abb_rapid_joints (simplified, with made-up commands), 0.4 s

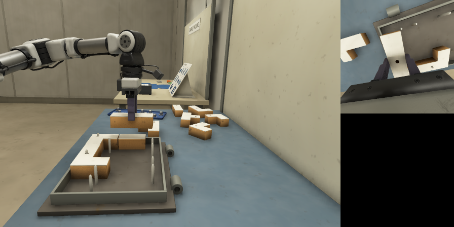R joints -85 102 80 112 75 95 -26, 638 203 130, 0 0 -100, -6 -100 0, 43. Torso joints 605. Base. Camera 699 -495 316, 8 96 -25, 100 -8 3
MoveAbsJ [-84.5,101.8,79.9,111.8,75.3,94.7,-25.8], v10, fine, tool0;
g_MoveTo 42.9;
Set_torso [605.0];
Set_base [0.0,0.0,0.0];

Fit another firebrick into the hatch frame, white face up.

MoveAbsJ [-78.7,104.5,78.3,124.6,71.5,90.8,-46.0], v300, fine, tool0;
g_MoveTo 32.9;
Set_base [0.0,0.1,0.0];
